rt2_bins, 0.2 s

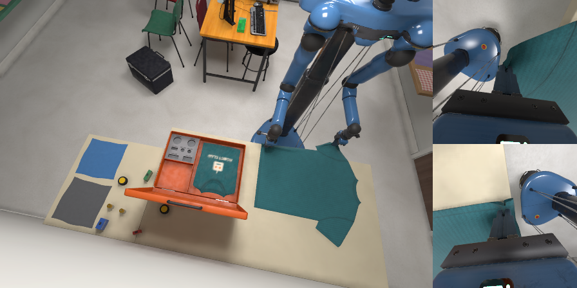R 374 -254 27, -1 0 -100, -100 0 1, 4. L 258 243 31, 0 0 -100, 100 0 0, 3. Base. Camera 1086 -560 1377, -43 -3 -90, -18 98 5

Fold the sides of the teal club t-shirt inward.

0 123 128 128 128 128 128 255 124 128 128 128 128 128 253 128 128 128
